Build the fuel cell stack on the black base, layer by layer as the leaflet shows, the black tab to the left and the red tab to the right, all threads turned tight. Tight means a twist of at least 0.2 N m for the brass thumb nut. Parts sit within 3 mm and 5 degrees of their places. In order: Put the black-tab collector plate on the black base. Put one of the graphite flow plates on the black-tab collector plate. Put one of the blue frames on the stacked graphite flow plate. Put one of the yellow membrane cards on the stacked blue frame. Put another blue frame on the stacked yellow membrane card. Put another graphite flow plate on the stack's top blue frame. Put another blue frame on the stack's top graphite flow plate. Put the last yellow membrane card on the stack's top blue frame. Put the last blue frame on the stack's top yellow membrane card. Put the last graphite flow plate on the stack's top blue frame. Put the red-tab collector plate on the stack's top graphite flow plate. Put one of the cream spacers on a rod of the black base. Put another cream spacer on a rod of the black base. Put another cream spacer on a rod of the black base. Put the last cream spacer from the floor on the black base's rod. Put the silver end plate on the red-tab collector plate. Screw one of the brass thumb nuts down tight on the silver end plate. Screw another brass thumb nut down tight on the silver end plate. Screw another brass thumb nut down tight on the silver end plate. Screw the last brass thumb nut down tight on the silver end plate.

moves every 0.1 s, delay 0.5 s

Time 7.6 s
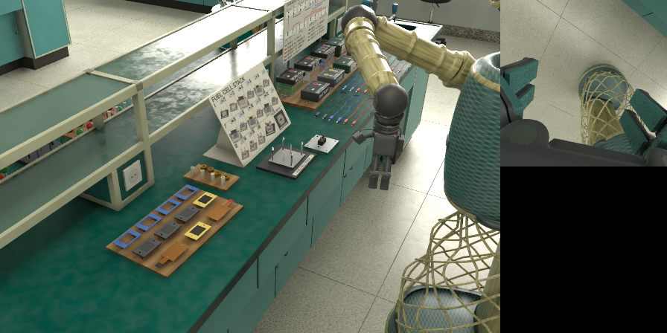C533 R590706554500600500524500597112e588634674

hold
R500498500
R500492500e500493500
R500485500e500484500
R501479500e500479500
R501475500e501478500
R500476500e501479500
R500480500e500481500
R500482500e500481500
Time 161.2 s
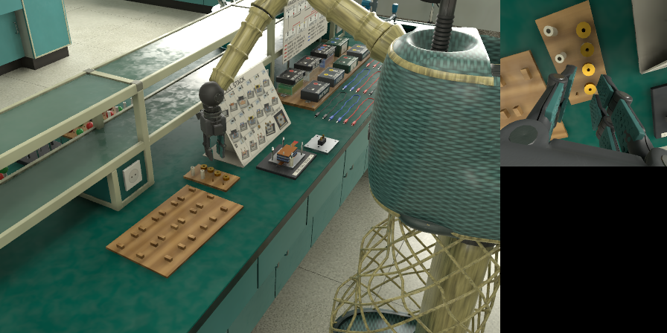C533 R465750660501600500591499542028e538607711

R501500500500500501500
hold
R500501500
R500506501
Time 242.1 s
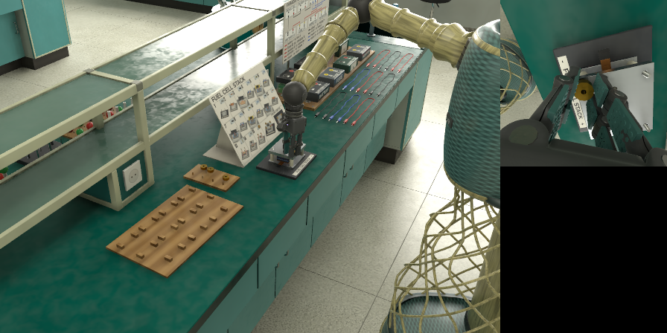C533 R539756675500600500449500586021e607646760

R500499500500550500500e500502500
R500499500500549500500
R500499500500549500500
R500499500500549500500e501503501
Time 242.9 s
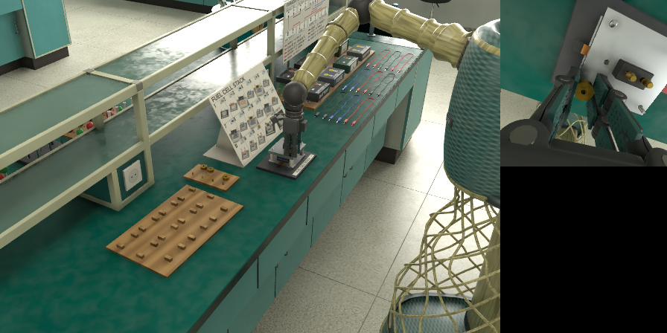C533 R539756675500600500548500588021e608647761

R500499500500549500500
R500499500500549500500e500502500
R500499500500550500500
R500499500500550500500
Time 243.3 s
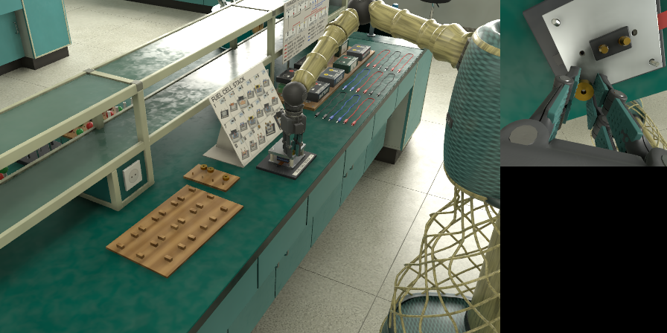C533 R539756675500600500595500530021e608647761

R500499500500549500500e500503500
R500499500500549500500
R500499500500549500500
R500499500500549500500e501503501
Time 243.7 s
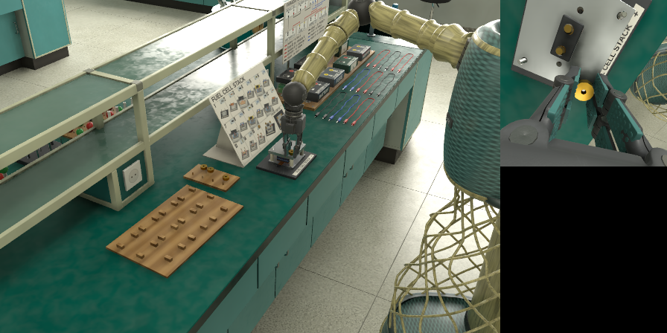C533 R539756675500600500590500456021e608648761

R500499500500549500500
R500499500500550500500
R500499500500550500500e501501501
R500499500500549500500
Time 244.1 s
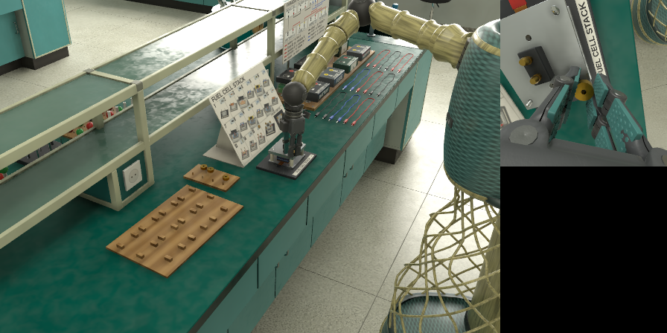C533 R539756675500600500535500406021e608649761

R500499500500549500500e501503501
R500499500500549500500
R500499500500550500500
R500498500500550500500e502503502
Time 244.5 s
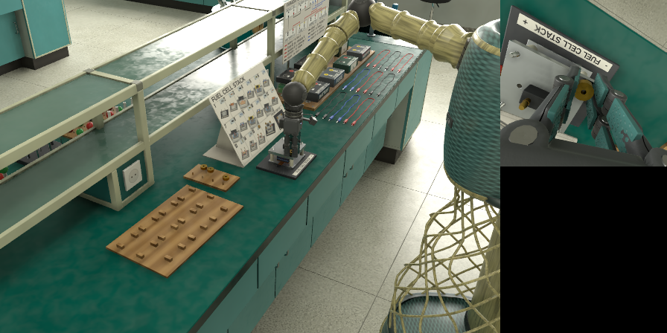C533 R539756675500600500460500408021e608650761

R500498500500549500500
R500498500500534500500
R500498500500514500500
hold
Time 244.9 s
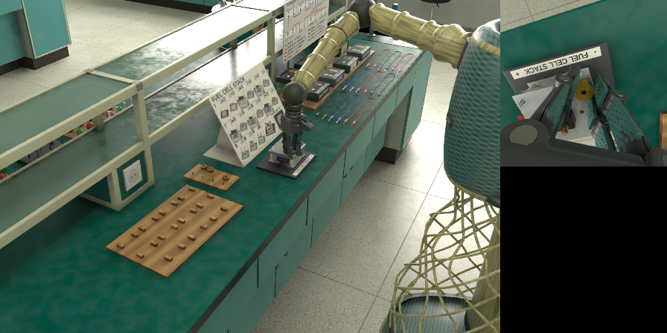C533 R539756675500600500408500460021e609651762

hold
R500498500500499500510
R500498500500499500508
hold
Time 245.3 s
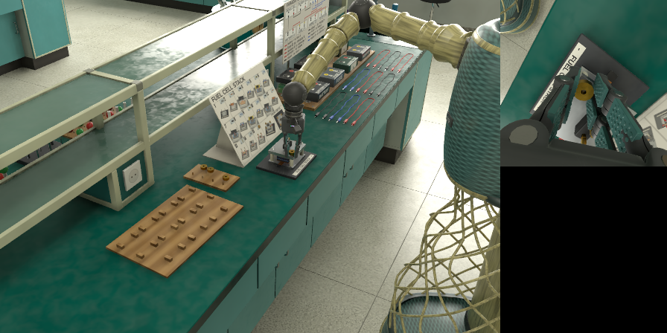C533 R539756675500600500402500519021e609652762

hold
R501501499500494500500
R500501499501475500500
R500500500501458500500
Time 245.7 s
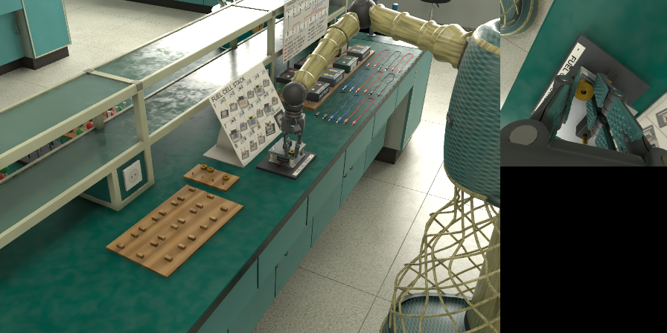C533 R539756675500600500402500519025e609652762

R500499499500451500500e501499501
R500499499500451500500
R501499500500451500500
R500499499500450500500e501499501
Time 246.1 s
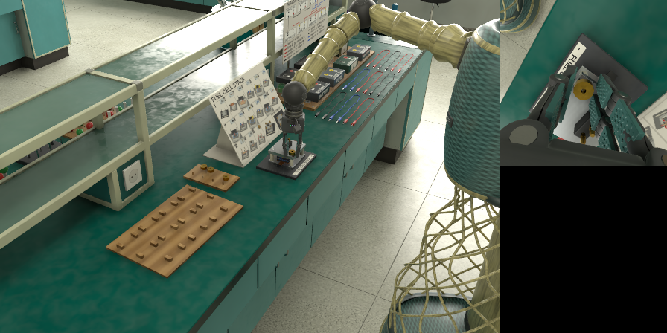C533 R539756676500600500401500510029e609652762

R500500499500450500500
R500500500500451500500
R500499500500451500500
R500500499500451500500e500500500
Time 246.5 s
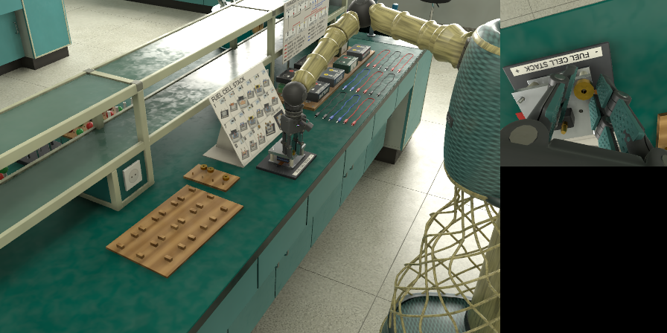C533 R539756676500600500420500440029e609651762

R500500499500451500500
R501500500501451500500
R500499499501451500500
R500499499500451500500e501500501
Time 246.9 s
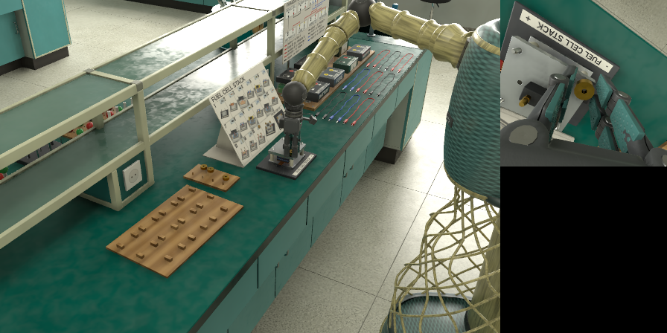C533 R539756676500600500483500401029e609650762

R500499500500450500500
R501500500500450500500
R500500499500451500500e499499499
R500500499500451500500
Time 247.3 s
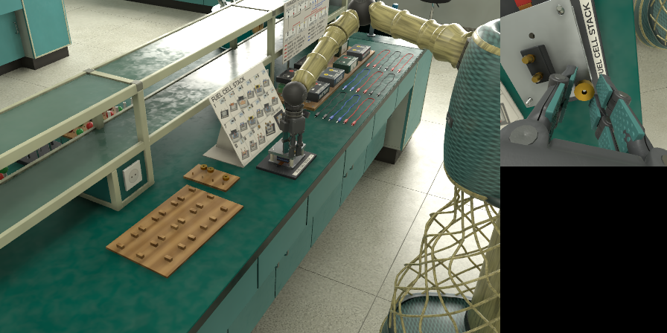C533 R539756676500600500556500417029e608649761

R500499500500451500500
R500499500501451500500e499499499
R500500499501450500500
R500500499500450500500
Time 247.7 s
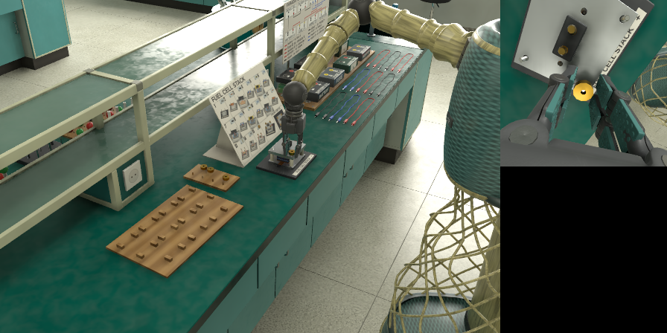C533 R539756676500600500598500479029e608648761

R500499499500451500500e501499501
R500500500500451500500
R500500500500451500500
R500499499500451500500
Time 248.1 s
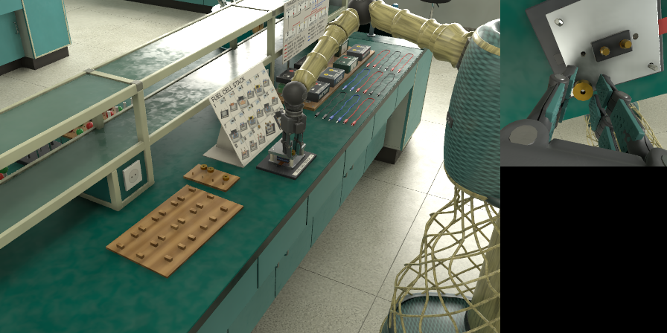C533 R539756676500600500585500552029e608647761

R501500499501451500500e499500499
R501500499501451500500
R500500500500464500500
R499499500500484500500
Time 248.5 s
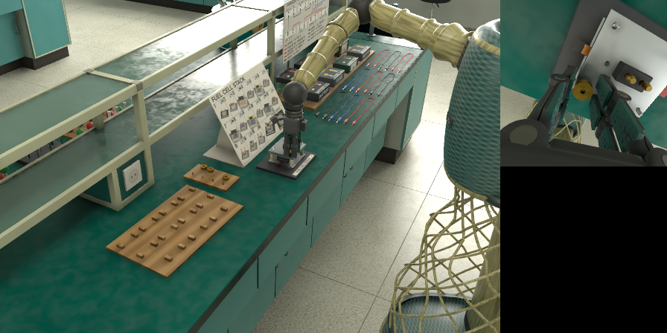C533 R539756676500600499526501597029e608647761

R500499500
R501499499500500500488
R500500499500501500500
R500500500
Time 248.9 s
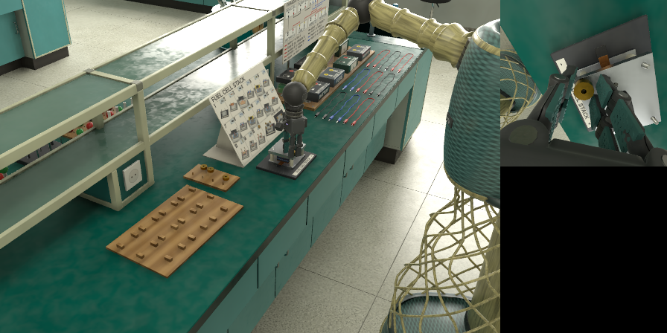C533 R539756675500600500455500589029e607646760

hold
hold
R500500500500513500500
R500500500500534500500e500502500
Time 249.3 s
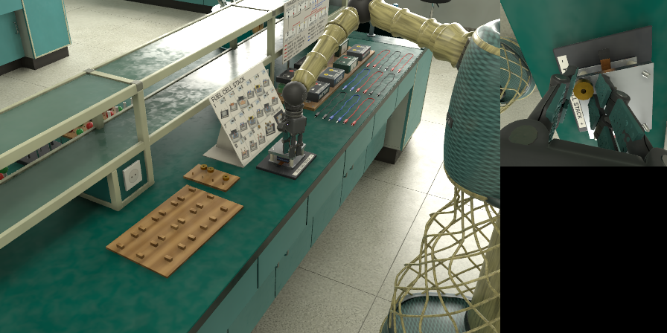C533 R539756675500600500448500585022e607646760

R500500500500546500500
R500500500500549500500e500503500
R500500500500549500500
R500500500500549500500
R500500500500549500500e500503500
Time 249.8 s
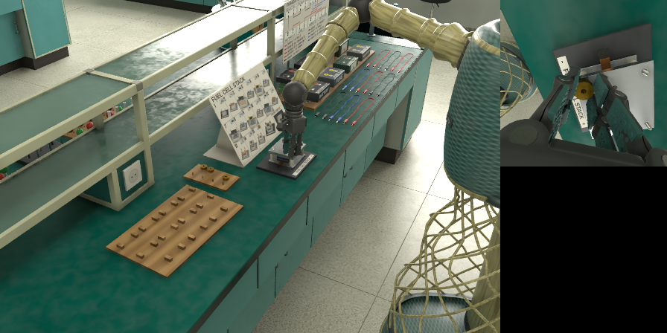C533 R539756675500600500456500590021e607646760

R500500500500550500500
R500499500500550500500
R500499500500549500500e500503500
R500499500500549500500
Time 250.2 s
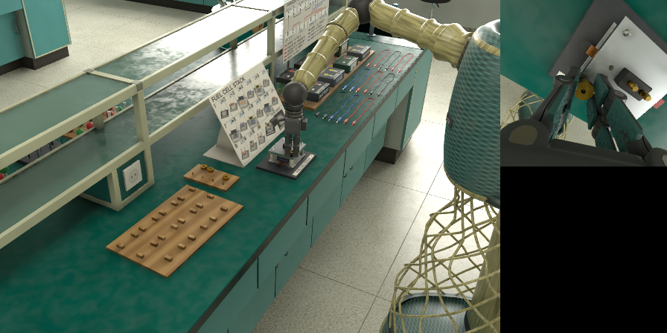C533 R539756675500600500527500596021e608647760

R500499500500549500500
R500499500500549500500e500502500
R500499500500550500500
R500499500500550500500
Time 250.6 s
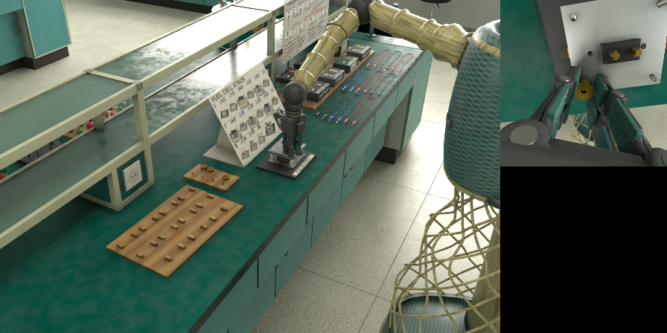C533 R539756675500600500586500551021e608647760

R500499500500549500500e500503500
R500499500500549500500
R500499500500549500500
R500499500500549500500e500503500
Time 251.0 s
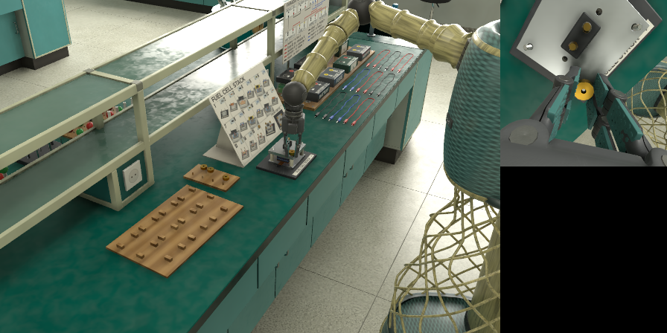C533 R539756675500600500598500478021e608648761

R500499500500550500500
R500499500500550500500
R500499500500549500500e501503501
R500499500500549500500
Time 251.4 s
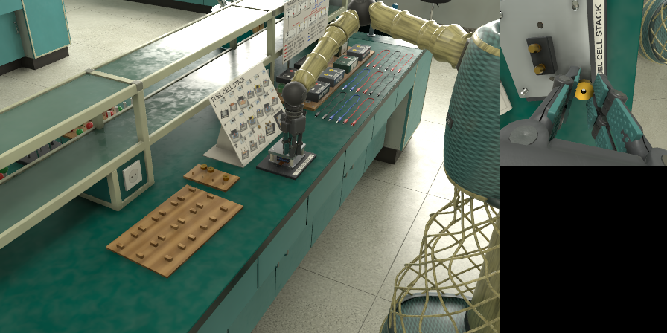C533 R539756675500600500555500417021e608649761

R500499500500549500500
R500499500500550500500e501502501
R500499500500550500500
R500499500500549500500
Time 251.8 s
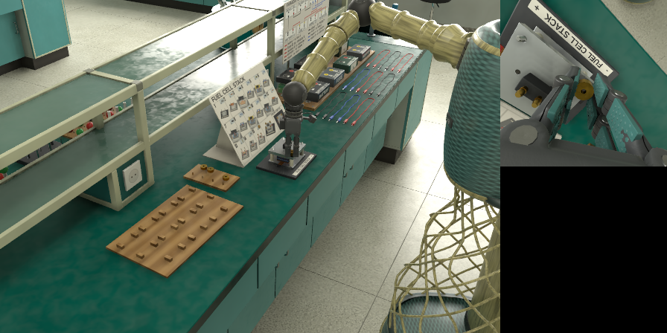C533 R539756675500600500482500402021e608649761

R500499500500549500500e500503500
R500499500500546500500
R500499500500528500500
R500499500500510500500
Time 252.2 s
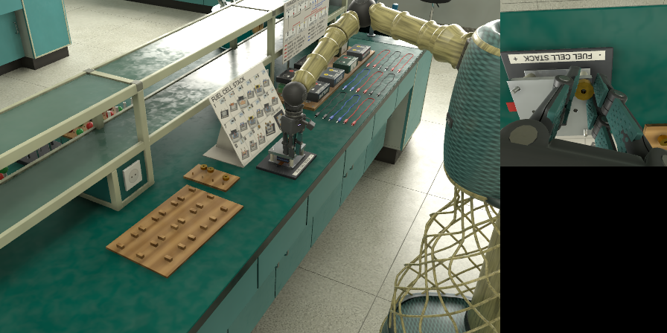C533 R539756675500600500419500441021e609651762

hold
hold
R500499500500499500510
R500499500500499500508
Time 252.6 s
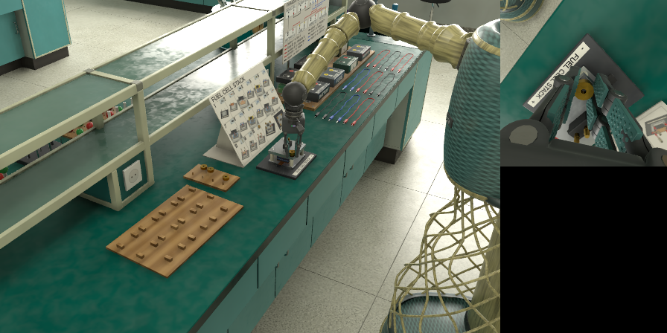C533 R539756675500600500401500511021e609652762

hold
hold
R500500499500496500500
R500500499500479500500
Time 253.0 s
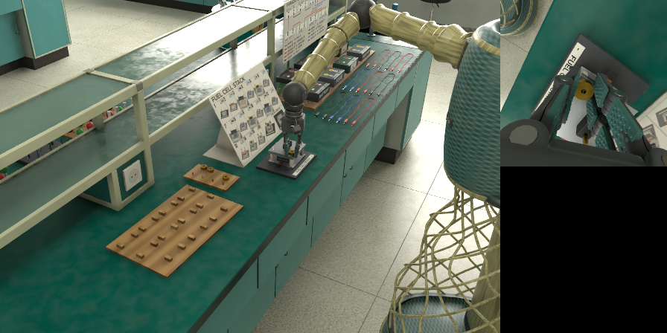C533 R539756675500600500402500520021e609652762

R501499499500460500500
R500499499500452500500e500500500
R500499500500451500500
R500500500500451500500
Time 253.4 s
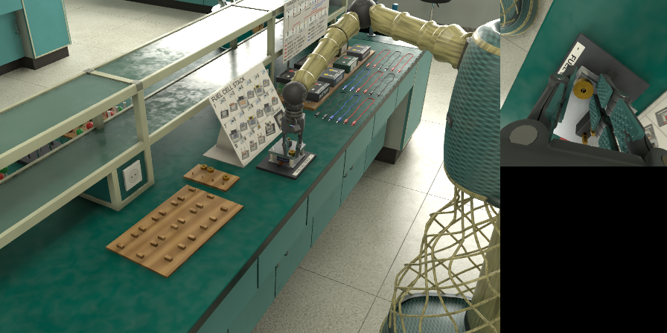C533 R539756676500600500402500519029e609652762

R500500499500451500500
R500500499500450500500e499498499
R500499499500450500500
R501499500500451500500e501500501
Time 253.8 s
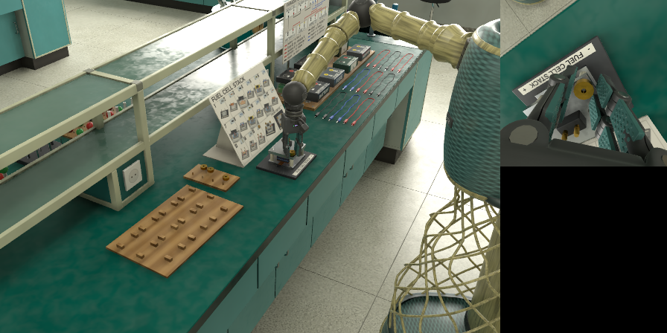C533 R539756675500600500405500469029e609651762

R501500500500451500500
R500500500500451500500
R499500499500451500500
R500500499500451500500e500500500
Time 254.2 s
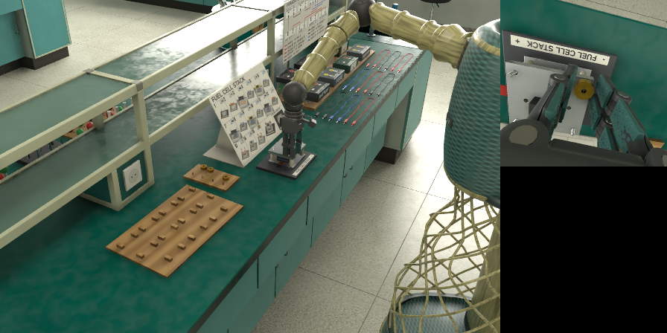C533 R539756675500600500453500412029e608650762

R501499499500450501500
R501499500500450501500
R500499500501451500500e498499498
R499500499501451500500
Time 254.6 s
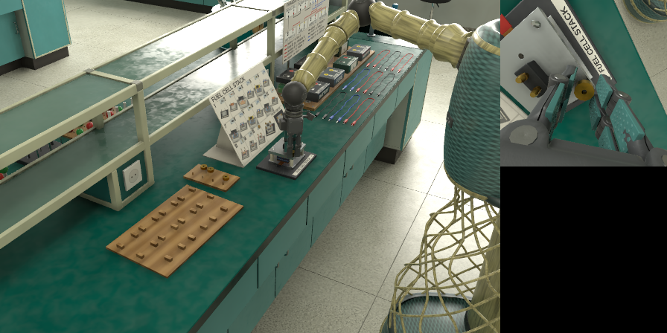C533 R539756676500600500527500404029e608649761

R500500499500451500500
R500499500500451500500
R500499500500451500500e500500500
R500500499500451500500
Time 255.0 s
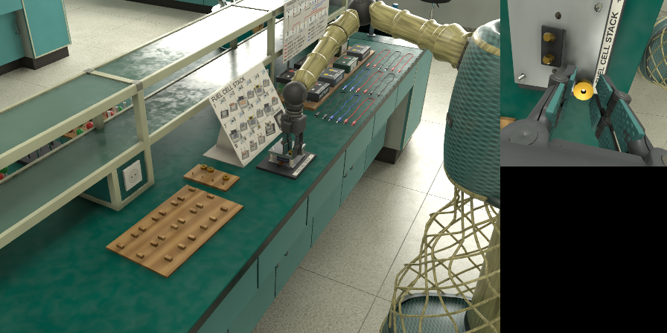C533 R539756676500600500586500449029e608648761

R500501499500450500500
R500500499501450500500e498499498
R501499500501451500500
R501499500500451500500
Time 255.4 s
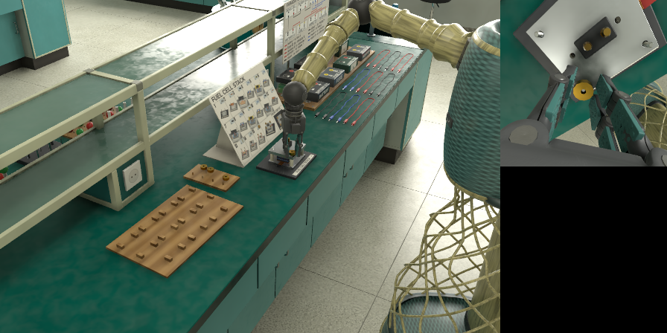C533 R539756676500600500598500522029e608647761

R500499500500451500500e500500500
R500500499500451500500
R500500499500451500500
R500500499501460500500
